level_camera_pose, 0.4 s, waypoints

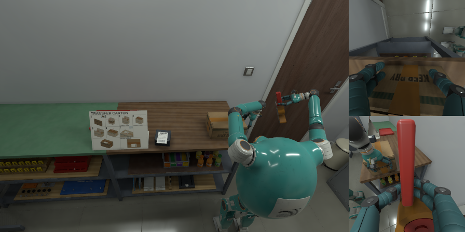R 920 886 1228, -79 56 23, 26 -3 97, 16, tips 0 -17 145, 12 16 146, -12 16 146. L 653 1053 1137, -18 97 14, -3 13 -99, 92, tips 0 55 146, 12 -54 147, -12 -54 147. Base. Camera 1135, 3 66 75, 100 -4 0
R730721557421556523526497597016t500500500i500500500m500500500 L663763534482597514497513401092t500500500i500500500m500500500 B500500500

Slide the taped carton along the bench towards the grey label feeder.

R730721557421557523526496597001t500525488i500478491m500475487 L661763534482597514497513401092
